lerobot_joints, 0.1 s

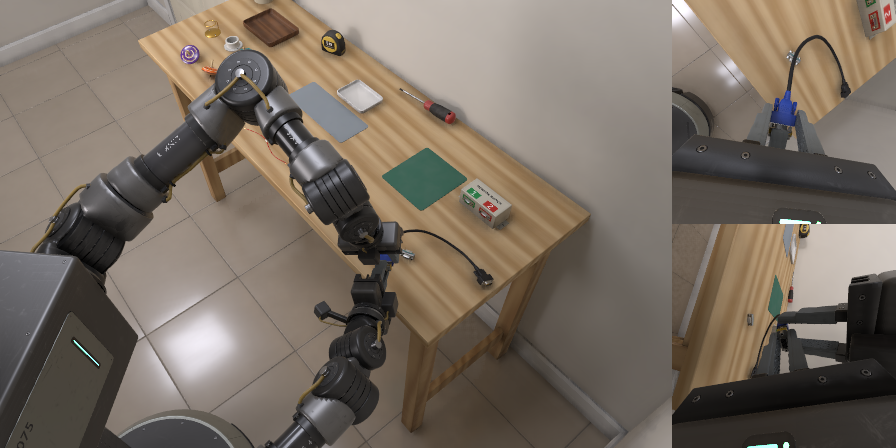R joints 65 -22 -60 47 -35 1 119, 563 365 133, 12 96 -26, -22 28 93, 12. L joints 122 41 -125 105 -76 0 57, 565 394 136, 25 23 -94, 97 -6 25, 33. Torso joints 634. Camera 606 -215 1049, -13 59 -79, 99 13 -6
{"right_j1.pos": 65.3, "right_j2.pos": -21.8, "right_j3.pos": -59.7, "right_j4.pos": 46.6, "right_j5.pos": -34.7, "right_j6.pos": 0.6, "right_j7.pos": 119.4, "right_grip.pos": 11, "left_j1.pos": 122.0, "left_j2.pos": 41.0, "left_j3.pos": -125.2, "left_j4.pos": 104.9, "left_j5.pos": -75.7, "left_j6.pos": -0.2, "left_j7.pos": 57.4, "left_grip.pos": 30, "t1.pos": 634.5}

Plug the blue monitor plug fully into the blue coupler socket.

{"right_j1.pos": 65.3, "right_j2.pos": -21.6, "right_j3.pos": -59.6, "right_j4.pos": 46.9, "right_j5.pos": -34.8, "right_j6.pos": 0.5, "right_j7.pos": 119.5, "right_grip.pos": 28, "left_j1.pos": 122.0, "left_j2.pos": 41.0, "left_j3.pos": -125.2, "left_j4.pos": 105.0, "left_j5.pos": -75.8, "left_j6.pos": -0.3, "left_j7.pos": 57.5, "left_grip.pos": 0, "t1.pos": 634.5}
